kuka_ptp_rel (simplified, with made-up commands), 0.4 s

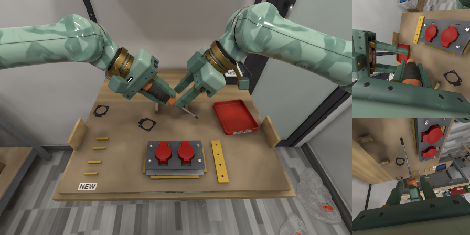R joints 91 34 -77 104 124 -76 -3, 467 -9 212, -2 63 -78, -100 -3 0, 46. L joints 106 41 -98 108 131 -52 71, 466 25 209, 2 -71 -71, -1 71 -71, 29. Torso joints 318. Base. Head 0 50. Camera 151 0 500, 64 0 -77, 0 -100 0

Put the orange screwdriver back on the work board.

R: PTP_REL {A1 -1.65, A2 -2.11, A3 -0.87, A4 -0.78, A5 -3.17, A6 1.78, A7 0.21}
L: PTP_REL {A1 0.09, A2 0.10, A3 -0.08, A4 0.30, A5 -0.62, A6 0.30, A7 0.11}
L: GRIP(0.0)
